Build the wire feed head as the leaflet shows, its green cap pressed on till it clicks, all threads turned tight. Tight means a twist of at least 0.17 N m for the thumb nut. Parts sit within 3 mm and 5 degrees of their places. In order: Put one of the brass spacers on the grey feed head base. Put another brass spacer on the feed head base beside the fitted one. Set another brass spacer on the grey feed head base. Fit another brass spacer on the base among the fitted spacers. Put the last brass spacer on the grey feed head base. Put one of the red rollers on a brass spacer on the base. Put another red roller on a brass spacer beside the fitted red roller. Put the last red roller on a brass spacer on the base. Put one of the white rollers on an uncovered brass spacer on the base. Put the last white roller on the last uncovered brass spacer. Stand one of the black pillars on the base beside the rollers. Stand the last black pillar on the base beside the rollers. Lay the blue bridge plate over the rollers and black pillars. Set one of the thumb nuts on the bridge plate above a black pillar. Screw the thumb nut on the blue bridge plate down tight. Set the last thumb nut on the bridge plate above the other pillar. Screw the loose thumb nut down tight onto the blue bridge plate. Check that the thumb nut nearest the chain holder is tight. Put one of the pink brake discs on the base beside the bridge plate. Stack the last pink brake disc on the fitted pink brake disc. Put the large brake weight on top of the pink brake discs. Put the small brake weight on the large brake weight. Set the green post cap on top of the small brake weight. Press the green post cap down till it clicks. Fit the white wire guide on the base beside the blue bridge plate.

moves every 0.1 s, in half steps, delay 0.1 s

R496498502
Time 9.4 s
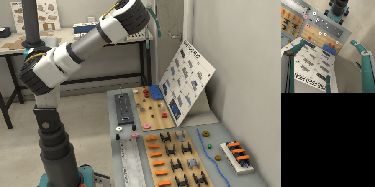C529 R502596552500600500485500599175t500404700i583548700m417548700e491546464

R496494502
R496486502e507510501
R494474502e509508507
R494464502499500498500e506500510
R494454502e502490510
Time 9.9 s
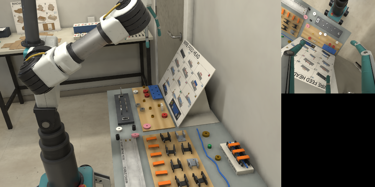C529 R501594552500600500485500599175t500404700i583548700m417548700e491547465

R496444502e499482509
R499434503e496474510
R496438502e495468509
R496442502e494466507
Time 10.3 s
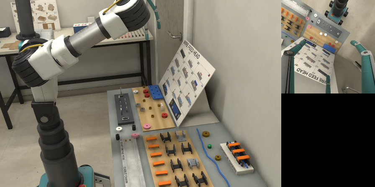C529 R501583552500600500485500599175t500404700i583548700m417548700e490541467

R496444502e493464505
R499448503e495466504
R499448503e495464504
R499448503e495462504
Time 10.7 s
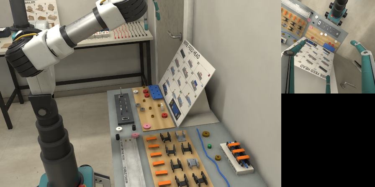C529 R501574552500600500485500599175t500404700i583548700m417548700e489536468

R499446503e495462504
R499448503e497464503
R499448503e497464503
R496450502e499464503
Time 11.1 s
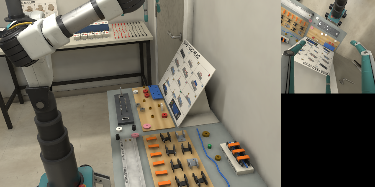C529 R501565552500600500485500599175t500404700i583548700m417548700e489529469

R496448502500500500500e500462504
R497446503e500460504
R499444503e500458504
R499444503e500458504
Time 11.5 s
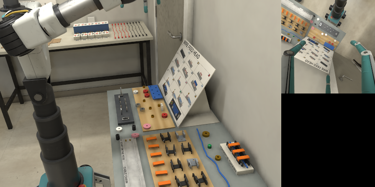C529 R501556552500600500485500599175t500404700i583548700m417548700e488522470

R499446503e500458504
R499448503e500458504
R496452502e501458502
R496450502e500456500
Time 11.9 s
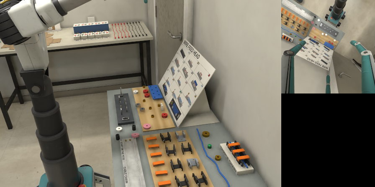C529 R502547552500600500485500599175t500404700i583548700m417548700e488514471

R496450502e500454500
R497454503e501456497
R497466503e503462497
R497478503
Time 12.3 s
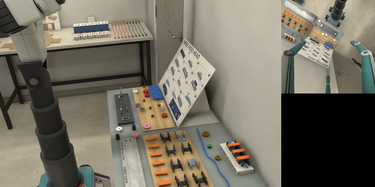C529 R501538552500600500485500599175t500404700i583548700m417548700e488504471

hold
hold
hold
R496496502 B502500500
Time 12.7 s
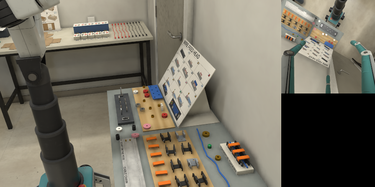C529 R502536552500600500485500599175t500404700i583548700m417548700e488503471

B511500500
B520500500
B521500500
B512500500
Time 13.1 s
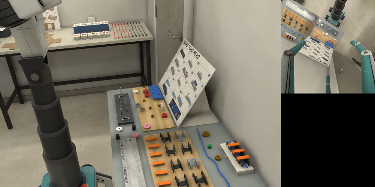C529 R507536553500600500485500599175t500404700i583548700m417548700e495503472

hold
hold
R490494502500500500500
hold
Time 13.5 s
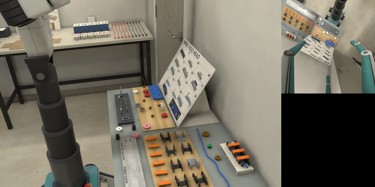C529 R508536553500600500485500599175t500404700i583548700m417548700e495503472

hold
hold
hold
hold
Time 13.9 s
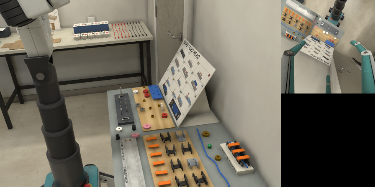C529 R509536553500600500485500599175t500404700i583548700m417548700e495503472

hold
hold
hold
hold
hold
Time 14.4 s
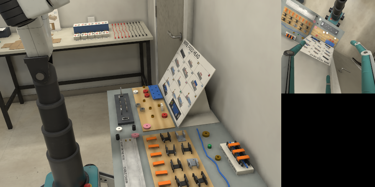C529 R509536553500600500485500599175t500404700i583548700m417548700e495503472

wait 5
R496508502t500503500i498499500m502499500e501500493
R494522500t500508500i493496500m507496500e501496487
R491542499500502500500t500512500i490494500m510494500e500492474
R491556499t500511500i490495500m510495500e497484467
R490568497500504500500t500511500i491495500m509495500e494478464
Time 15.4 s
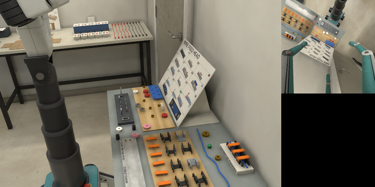C529 R508540553500600500486500599162t500412700i576544700m424544700e495502470

R490574497500504500500t500511500i491495500m509495500e497490467
R490578497500504500500t500511500i491494500m509494500e505512476
R490578497500504500500t500511500i491494500m509494500
R490580497500504500500t500511500i491494500m509494500
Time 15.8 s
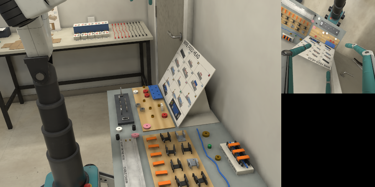C529 R507553553500600500488500599134t500427700i564537700m436537700e495500464

R490578497500504500500t500511500i490495500m510495500
R488578498500504500500t500511500i490495500m510495500
R488578498t500511500i490495500m510495500
R488578498500504500500t500511500i490494500m510494500
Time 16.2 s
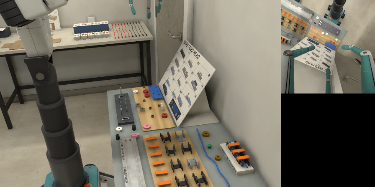C529 R506567552500600500490500600105t500442700i552530700m448530700e497507462

R490578496t500512500i490494500m510494500e509540485
R490578496502504499500t500512500i490494500m510494500e507536486
R490578496500504500500t500512500i490494500m510494500
R488578498500504500500t500512500i490494500m510494500
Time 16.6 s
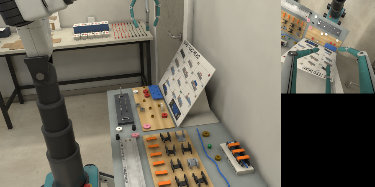C529 R505581551500600500492500600076t500457700i539523700m461523700e499514460

R488578498500504500500t500513500i489494500m511494500
R490578497t500513500i489494500m511494500e508560493
R490578497500504500500t500511500i489494500m511494500
R490578497t500506500i491494500m509494500
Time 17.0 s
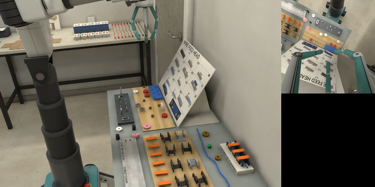C529 R503597550499600500495500600040t500476700i524514700m476514700e501525458

R490578497499504498500t500503500i495497500m505497500
R490578497t500504499i496498499m504498499
R490578497500504500500t500501500i499499500m501499500
R490578497500504500500
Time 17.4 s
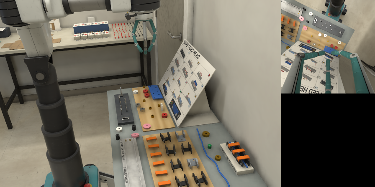C529 R502610549500600499497501600026t500481700i517510700m483510700e501532458

R490578497502504499500
R490578496502504499500
R490580496500504500500e497544497
R490578496500504500500e496540502
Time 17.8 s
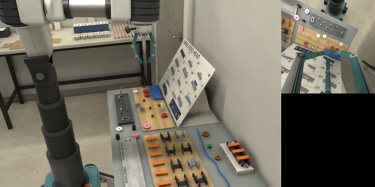C529 R501624549499600500499500600025t500482700i517509700m483509700e501540457

R488578498499504498500
R490578497
R490578497500504500500
R490578497500504500500
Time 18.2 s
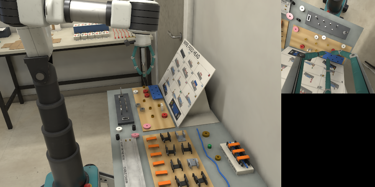C529 R499638548500600500502500600025t500482700i517509700m483509700e500548458

R490578497
R490578497502504499500
R493578499
R496572500499504498500e490538506
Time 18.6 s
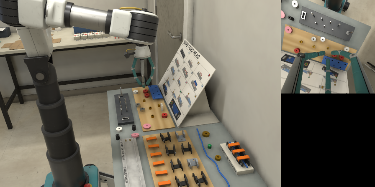C529 R498652547499600500504500600025t500482700i517509700m483509700e498556458

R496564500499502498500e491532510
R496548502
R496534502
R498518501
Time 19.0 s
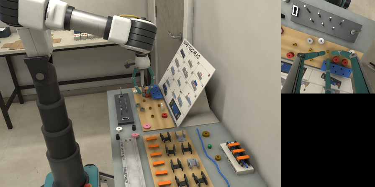C529 R498664547500600499505501600025t500482700i517509700m483509700e497563460

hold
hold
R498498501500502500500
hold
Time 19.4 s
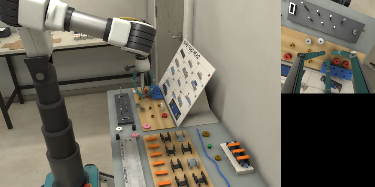C529 R497667547500600500505500600025t500482700i517509700m483509700e496564460

hold
R494484507
R488474513
R471474534
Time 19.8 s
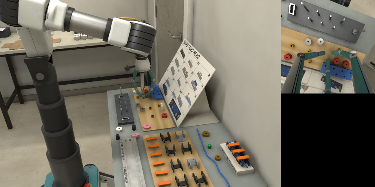C529 R497666547500600500506500600025t500482700i517509700m483509700e496564460

R454488551
R454508551
R466522538
R482520518
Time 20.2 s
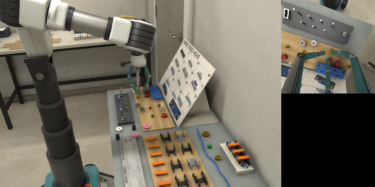C529 R491664554500600500506500600025t500482700i517509700m483509700e496565466

R490512508
hold
hold
hold
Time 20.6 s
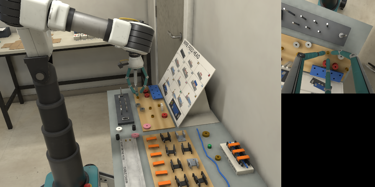C529 R489667556500600500506500600025t500482700i517509700m483509700e495567469

hold
hold
hold
R496496502
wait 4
R499502503
R499506503
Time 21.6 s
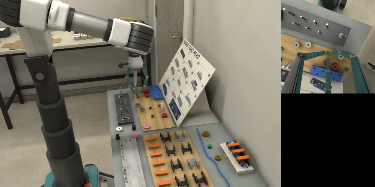C529 R489667556500600500506500600025t500482700i517509700m483509700e495567469

R499508503
R498510501
R498512501
R498512501
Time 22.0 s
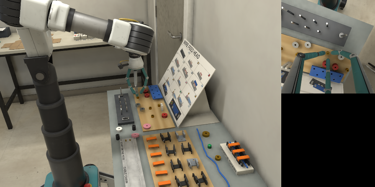C529 R489668556500600500506500600025t500482700i517509700m483509700e495568469

R498512501
R498512501e499502503
R498514501e499502503
R499514503
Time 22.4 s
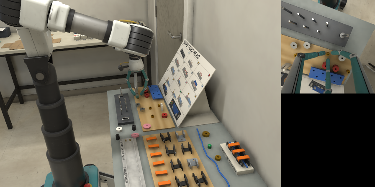C529 R489671556500600500506500600025t500482700i517509700m483509700e494569469

R498512501
R496510502
R496508502
R498498501
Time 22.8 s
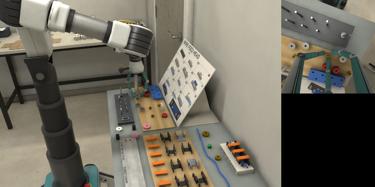C529 R489673556500600500506500600025t500482700i517509700m483509700e494570470

R498498501i500501500
Rm501501500
hold
hold
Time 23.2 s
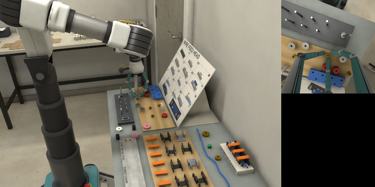C529 R489673556500600500506500600025t500481700i517510700m484510700e494570470

hold
Rt500501500i499500500m501500500
Rt500506500i495497500m505497500
hold
Rt500506500i495497500m504497500
Rt500506500i495497500m505497500
Rt500506500i495497500
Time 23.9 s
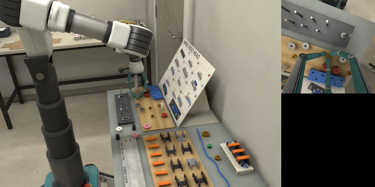C529 R489673556500600500506500600013t500488700i512507700m489507700e494570470

Rt500502499i498499499m502499499
Rt500505498i493496497m507496497
Rt500509495i488493494m512493494
Rt500512496i486491494m515491494
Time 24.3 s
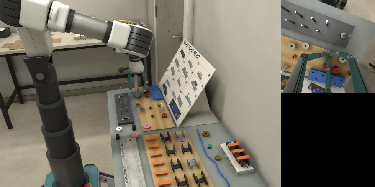C529 R489673556500600500506500600010t500490700i510506700m489506700e494570470

Rt500511496i486492494
R496484500t500510497m515491494
R494462496500504500500m514491494
R481444475500510500500i487493495
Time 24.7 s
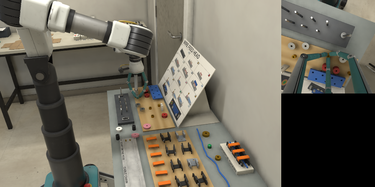C529 R489673556500600500506500600008t500491699i509505699m490506699e494569470

R465440445500518500500
R448448420500522500500
R438462402500524500500
R432476398500524500500e492498402
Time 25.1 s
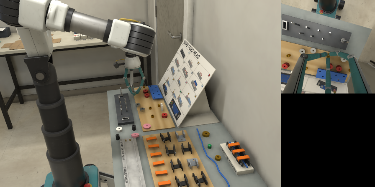C529 R483662546500600500517500599008t500491699i509505699m490506699e495566456

R432484396500524500500e487500404
R439492410498520501500
R452502431498516501500i486494495m515491494
R470508458
